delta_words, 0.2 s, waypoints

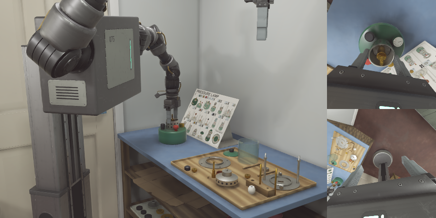R 242 32 906, 0 100 0, -28 0 -96, 110. L 40 519 1921, 0 100 0, 47 0 88, 69. Base. Camera 639, 0 23 97, 100 2 0

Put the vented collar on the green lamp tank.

R right 0 L right 0 tipaway 0 close 4 B500500500
